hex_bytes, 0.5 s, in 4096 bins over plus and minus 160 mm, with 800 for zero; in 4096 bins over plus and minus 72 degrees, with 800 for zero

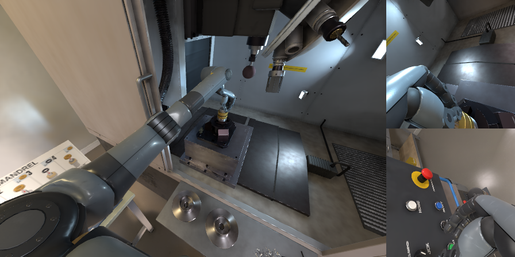R 793 355 -289, 36 19 91, 54 75 -37, 27, tips 16 25 124, 25 68 125, 6 68 125, -14 68 121. L 183 381 620, 1 100 0, -93 0 -37, 0, tips 25 -43 120, 24 -49 122, 6 -67 125, -14 -63 121. Base. Head 20 40. Camera 795, 0 64 77, 100 0 0

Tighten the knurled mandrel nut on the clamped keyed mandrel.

7FB7FF7F8800800800B8E80080080080080080080080080080080080080E7FF8048008008009027CBA558988346068628006FD82E7F370E816801800801800800
